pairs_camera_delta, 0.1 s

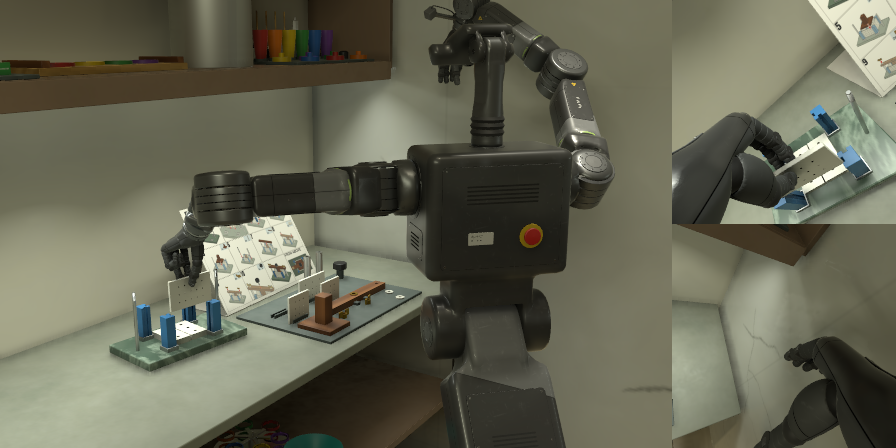R 305 -387 2019, 1 97 24, -18 -23 96, 96, tips 15 -12 123, 21 106 124, 4 106 125, -13 107 122, -28 104 102. L -332 127 1701, 1 97 24, 74 16 -65, 1, tips 15 -38 123, 24 -53 125, 6 -54 125, -10 -42 56, -22 -42 51. Base. Camera 1515, -1 -97 -24

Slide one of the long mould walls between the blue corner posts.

R: position x=+0 y=+0 z=+0 | L: position x=+0 y=+3 z=+3 rotation rx=+0.5 ry=-1.1 rz=+0.2 grip=-1 thumb thumb_x=+2 thumb_y=-17 thumb_z=-7 index index_x=-2 index_y=+9 index_z=-4 middle middle_x=+0 middle_y=+8 middle_z=-4 ring ring_x=+0 ring_y=+0 ring_z=+0 little little_x=+1 little_y=+1 little_z=+1 | base forward=+0 left=+0 turn_left=+0.0
